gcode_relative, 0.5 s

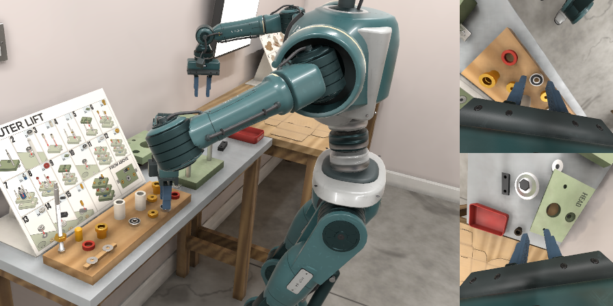R 500 -410 137, 0 -1 -100, 91 42 0, 30. L 395 154 30, 1 0 -100, -51 86 -1, 40. Base. Camera -30 1163 687, 23 -88 -43, -96 -28 7

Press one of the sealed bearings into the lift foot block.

T2 G91 G1 X-0.5 Y-0.4 Z-10.9 A0.0 B0.0 C0.0 S0.0
